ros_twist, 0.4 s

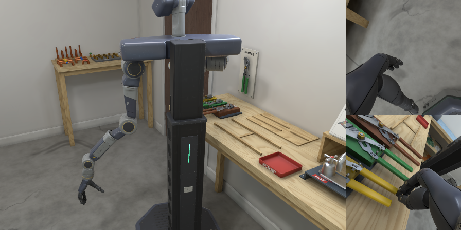R 396 -146 898, 0 0 -100, -97 -25 0, 0, tips 15 45 124, 24 51 125, 6 52 125, -10 40 63, -21 39 57. L 107 468 496, -9 -47 -88, -15 -87 48, 96, tips 15 12 123, 21 -106 124, 4 -106 125, -13 -107 122, -28 -104 102. Base. Camera -1329 365 1612, 88 -22 -41, -24 -97 0

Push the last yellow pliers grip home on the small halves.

right_twist: {linear: {x: 0.013, y: -0.034, z: 0.001}, angular: {x: 0.00, y: 0.00, z: 0.00}}
right_gripper: {position: 0.000}
right_thumb: {thumb_x: 0.000, thumb_y: -0.009, thumb_z: 0.003}
right_index: {index_x: 0.001, index_y: 0.005, index_z: 0.001}
right_middle: {middle_x: 0.001, middle_y: 0.004, middle_z: 0.001}
right_ring: {ring_x: 0.000, ring_y: 0.001, ring_z: -0.006}
right_little: {little_x: -0.001, little_y: 0.003, little_z: -0.003}
left_twist: {linear: {x: 0.000, y: 0.001, z: -0.001}, angular: {x: 0.00, y: 0.00, z: 0.00}}
left_gripper: {position: 0.096}
left_thumb: {thumb_x: 0.000, thumb_y: 0.000, thumb_z: 0.000}
left_index: {index_x: 0.000, index_y: 0.000, index_z: 0.000}
left_middle: {middle_x: 0.000, middle_y: 0.000, middle_z: 0.000}
left_ring: {ring_x: 0.000, ring_y: 0.000, ring_z: 0.000}
left_little: {little_x: 0.000, little_y: 0.000, little_z: 0.000}
cmd_vel: {linear: {x: 0.000, y: 0.001}, angular: {z: 0.002}}
